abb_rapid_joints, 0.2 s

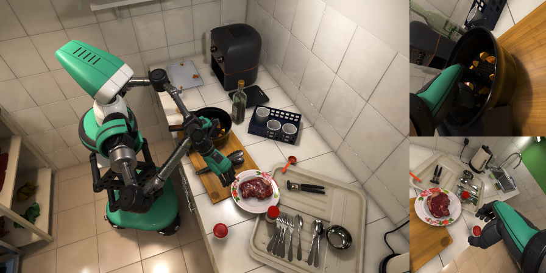R joints 122 93 -79 108 63 -109 58, 391 -532 262, -1 0 -100, 55 -84 0, 54, tips 15 12 124, 21 81 126, 4 81 126, -12 82 122, -27 84 109. L joints 103 -18 -96 67 65 -107 98, 455 -153 63, -9 23 -97, -93 -37 0, 24, tips 14 -28 124, 24 -66 125, 7 -67 126, -10 -40 66, -22 -39 59. Torso joints 241. Base. Camera 171 -998 1123, 20 60 -77, 93 -36 -4
T_ROB_R: MoveAbsJ [122.4,92.6,-79.5,108.4,63.5,-109.2,58.2], vmax, fine, tool0;
T_ROB_R: g_MoveTo 54.2;
T_ROB_R: Set_thumb [15.3,12.1,124.3];
T_ROB_R: Set_index [20.8,81.3,125.7];
T_ROB_R: Set_middle [4.0,81.3,125.6];
T_ROB_R: Set_ring [-12.5,81.7,122.0];
T_ROB_R: Set_little [-27.4,84.2,109.1];
T_ROB_L: MoveAbsJ [103.0,-18.4,-96.1,67.4,65.3,-106.8,98.3], vmax, fine, tool0;
T_ROB_L: g_MoveTo 23.8;
T_ROB_L: Set_thumb [14.4,-27.6,124.4];
T_ROB_L: Set_index [23.8,-66.1,125.4];
T_ROB_L: Set_middle [6.7,-66.6,125.5];
T_ROB_L: Set_ring [-9.9,-40.4,65.6];
T_ROB_L: Set_little [-21.5,-39.4,59.5];
Set_torso [241.1];
Set_base [0.0,0.0,0.0];

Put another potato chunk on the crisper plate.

T_ROB_R: Set_thumb [15.3,12.2,124.4];
T_ROB_R: Set_index [20.8,81.2,125.7];
T_ROB_R: Set_ring [-12.5,81.8,122.0];
T_ROB_R: Set_little [-27.3,84.2,109.1];
T_ROB_L: MoveAbsJ [106.0,-18.1,-92.8,67.1,66.3,-109.5,96.2], vmax, fine, tool0;
T_ROB_L: g_MoveTo 23.5;
T_ROB_L: Set_thumb [14.5,-27.4,124.4];
T_ROB_L: Set_index [23.7,-65.6,125.4];
T_ROB_L: Set_middle [6.6,-66.7,125.5];
T_ROB_L: Set_ring [-9.9,-39.9,65.9];
T_ROB_L: Set_little [-21.5,-39.5,59.3];
Set_base [0.0,0.1,0.0];
